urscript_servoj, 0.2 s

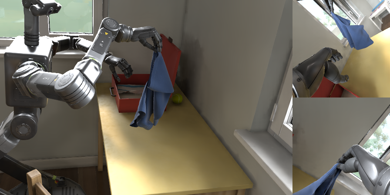R joints 118 58 -75 116 52 -68 59, 539 -206 497, 66 8 -74, 74 9 67, 0, tips 14 39 125, 22 49 125, 3 48 126, -12 47 122, -28 48 110. L joints 77 66 -73 132 48 -30 29, 453 104 242, 47 -34 -82, -47 69 -55, 64, tips 15 -8 124, 21 -86 125, 4 -86 125, -13 -87 121, -28 -89 109. Torso joints 246. Base. Camera 225 -1330 818, 22 88 -43, 97 -21 8
servoj([2.0523, 1.0036, -1.3094, 2.0326, 0.9085, -1.1895, 1.0239]) # right
rq_move(255) # right
set_thumb([0.014, 0.039, 0.125]) # right
set_index([0.022, 0.049, 0.125]) # right
set_middle([0.003, 0.048, 0.126]) # right
set_ring([-0.012, 0.047, 0.122]) # right
set_little([-0.028, 0.048, 0.110]) # right
servoj([1.3412, 1.1595, -1.2823, 2.3116, 0.8305, -0.5162, 0.5135]) # left
rq_move(86) # left
set_thumb([0.015, -0.008, 0.124]) # left
set_index([0.021, -0.086, 0.125]) # left
set_middle([0.004, -0.086, 0.125]) # left
set_ring([-0.013, -0.087, 0.121]) # left
set_little([-0.028, -0.089, 0.109]) # left
set_torso([0.246])
set_base([0.000, 0.000, 0.0000])

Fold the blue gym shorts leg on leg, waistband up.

servoj([2.0620, 0.9739, -1.3142, 2.0298, 0.8799, -1.2372, 1.0563]) # right
set_thumb([0.018, 0.068, 0.113]) # right
set_index([0.019, 0.033, 0.118]) # right
set_middle([0.004, 0.041, 0.122]) # right
servoj([1.3631, 1.0905, -1.2913, 2.3338, 0.7751, -0.6352, 0.4994]) # left
rq_move(81) # left
set_thumb([0.015, -0.007, 0.124]) # left
set_index([0.021, -0.088, 0.125]) # left
set_middle([0.004, -0.088, 0.125]) # left
set_ring([-0.013, -0.088, 0.121]) # left
set_little([-0.027, -0.090, 0.109]) # left
